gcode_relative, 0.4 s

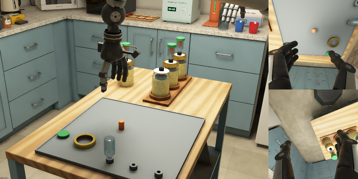R 492 -322 333, 0 0 -100, 0 100 0, 126, tips 0 -75 145, 23 74 147, 0 74 147, -23 74 147. L 594 378 193, 5 1 -100, -29 96 -1, 88, tips 0 54 145, 23 -52 147, 0 -52 147, -23 -52 146. Base. Camera -146 1094 615, 61 -68 -40, -74 -67 1

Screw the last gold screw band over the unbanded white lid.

T1 G91 G1 X0.0 Y0.3 Z0.1
T2 G91 G1 X-4.6 Y83.3 Z-15.7 A-0.2 B1.3 C16.0 S88.2
